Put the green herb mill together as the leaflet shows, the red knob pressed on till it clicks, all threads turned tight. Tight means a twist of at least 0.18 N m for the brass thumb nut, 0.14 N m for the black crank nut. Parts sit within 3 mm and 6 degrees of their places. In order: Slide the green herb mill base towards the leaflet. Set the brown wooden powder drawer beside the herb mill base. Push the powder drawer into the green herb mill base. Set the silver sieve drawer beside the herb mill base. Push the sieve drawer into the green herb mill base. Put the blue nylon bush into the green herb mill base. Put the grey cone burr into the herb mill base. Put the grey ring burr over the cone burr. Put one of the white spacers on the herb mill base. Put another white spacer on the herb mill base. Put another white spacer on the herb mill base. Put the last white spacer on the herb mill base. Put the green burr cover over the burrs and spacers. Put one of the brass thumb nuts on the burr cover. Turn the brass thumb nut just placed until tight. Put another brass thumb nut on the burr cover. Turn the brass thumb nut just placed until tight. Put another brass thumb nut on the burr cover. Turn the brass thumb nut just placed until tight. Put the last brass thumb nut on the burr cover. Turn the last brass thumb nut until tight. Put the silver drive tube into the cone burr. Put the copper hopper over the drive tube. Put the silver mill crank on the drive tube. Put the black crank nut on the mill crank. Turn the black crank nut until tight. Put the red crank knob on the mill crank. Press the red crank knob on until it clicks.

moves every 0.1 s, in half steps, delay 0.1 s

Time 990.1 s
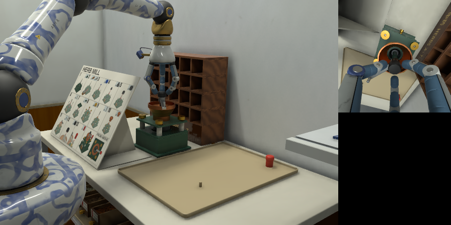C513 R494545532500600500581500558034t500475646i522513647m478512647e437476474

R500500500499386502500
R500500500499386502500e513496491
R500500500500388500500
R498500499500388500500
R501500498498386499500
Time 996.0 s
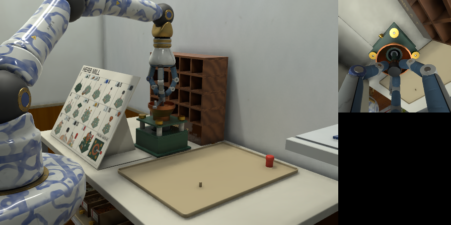C513 R494547532500600500581500441028t500478646i520507646m483514646e433480479

R532438471501500498500t500499500i502502500m498500500
R564454447503500495500t500499501i502504501m497500500
R588490428504500493500t500498501
R598524421504500493500t500498501i501503501m497499501e531496485
R602544422502502492500
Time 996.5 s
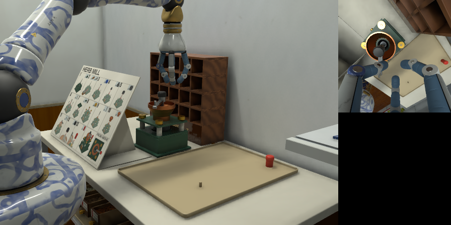C513 R506536523503600502581499441032t500476646i521511646m480514646e438475473

R605548425503502490500
R607550431505500489500i500501500
R609554440505500491500
R612560451505500491500
R617562459505500489500
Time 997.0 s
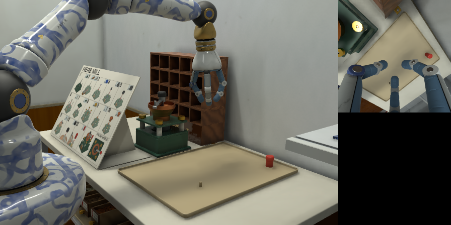C513 R534548504510599505580495440034t500475646i522512646m478513647e452480471

R618564463505502489500
R615562465505502491500
R610560469505500491500
R601554471505500491500
R576542479505500491500
